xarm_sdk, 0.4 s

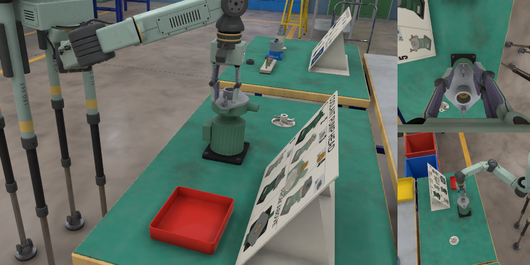R 774 97 215, -1 0 -100, -94 -34 1, 43. Base. Camera 1318 -735 585, -54 71 -44, 79 62 3
arm.set_servo_cartesian([773.5, 96.9, 214.6, 179.6, 0.1, -70.2])
arm.set_gripper_position(302)
base.move(0.0, 0.0, 0.0)

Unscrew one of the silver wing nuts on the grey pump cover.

arm.set_servo_cartesian([773.7, 96.8, 202.8, 180.1, -0.1, -70.2])
arm.set_gripper_position(61)
base.move(0.1, 0.0, 0.0)
